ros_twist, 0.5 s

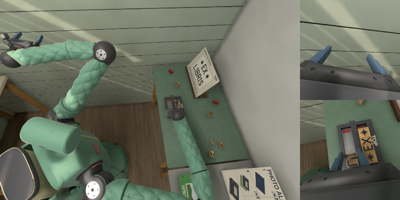R 756 -143 926, 39 45 -80, 83 -56 9, 41. L 240 669 1345, 67 74 -7, 73 -67 -10, 110. Base. Camera 298 -349 1947, 32 33 -89, 76 -65 4

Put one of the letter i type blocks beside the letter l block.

right_twist: {linear: {x: -0.001, y: -0.005, z: -0.026}, angular: {x: 0.00, y: 0.00, z: 0.00}}
right_gripper: {position: 0.031}
left_twist: {linear: {x: 0.001, y: 0.000, z: 0.000}, angular: {x: 0.00, y: 0.00, z: 0.00}}
left_gripper: {position: 0.110}
cmd_vel: {linear: {x: 0.000, y: 0.000}, angular: {z: 0.000}}
